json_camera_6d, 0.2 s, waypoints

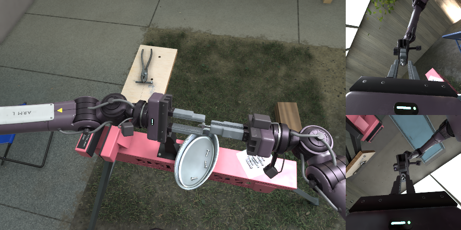R 99 29 560, -97 -16 16, -22 41 -89, 12. L 61 23 567, 97 17 -17, -7 87 48, 25. Camera 878, -6 -49 -87
{"right": {"position": [0.099, 0.029, 0.560], "rotation": [-0.079, 0.897, 0.435, -0.219, 0.410, -0.885], "gripper": 0.012}, "left": {"position": [0.061, 0.023, 0.567], "rotation": [-0.229, 0.457, -0.859, -0.072, 0.873, 0.483], "gripper": 0.025}}

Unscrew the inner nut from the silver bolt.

{"right": {"position": [0.098, 0.030, 0.561], "rotation": [-0.122, 0.956, 0.266, -0.196, 0.239, -0.951], "gripper": 0.000}, "left": {"position": [0.061, 0.023, 0.567], "rotation": [-0.237, 0.612, -0.754, -0.031, 0.771, 0.636], "gripper": 0.000}}
